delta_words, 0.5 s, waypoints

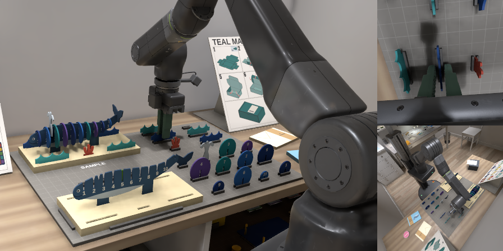R -29 450 1138, 0 100 0, 57 0 -82, 14. Base. Camera 487, 3 35 94, 100 -9 0

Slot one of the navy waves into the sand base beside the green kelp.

R down 2 close 10 B500500500
